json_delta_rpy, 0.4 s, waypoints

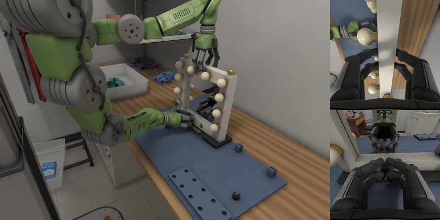R 608 39 844, 95 6 -31, 6 -100 0, 3, tips 18 -10 147, 18 9 147, -18 10 144, -18 -10 144. L 645 4 1105, 6 -1 -100, 100 5 6, 26, tips 19 24 144, 18 -18 144, -18 -18 144, -18 24 145. Base. Camera 41 -646 1391, 46 74 -50, 86 -52 2

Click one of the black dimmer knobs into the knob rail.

{"right": {"position": {"x": 2.0, "y": -0.5, "z": 0.3}, "rotation": {"roll": 0.2, "pitch": -0.9, "yaw": -0.2}, "grip": 0.03, "thumb": {"thumb_x": 0.0, "thumb_y": -0.2, "thumb_z": 0.3}, "index": {"index_x": 0.0, "index_y": 0.3, "index_z": 0.1}, "middle": {"middle_x": 0.0, "middle_y": 3.5, "middle_z": 5.1}, "ring": {"ring_x": 0.0, "ring_y": -3.0, "ring_z": 4.0}}, "left": {"position": {"x": -0.8, "y": 0.7, "z": -15.4}, "rotation": {"roll": 0.1, "pitch": 1.1, "yaw": 0.0}, "grip": 0.09, "thumb": {"thumb_x": -0.1, "thumb_y": -40.1, "thumb_z": -22.7}, "index": {"index_x": 0.0, "index_y": 48.2, "index_z": -35.4}, "middle": {"middle_x": 0.0, "middle_y": 48.1, "middle_z": -34.0}, "ring": {"ring_x": 0.0, "ring_y": -53.4, "ring_z": -37.0}}, "base": {"forward": 0.7, "left": 0.2, "turn_left": 0.0}}
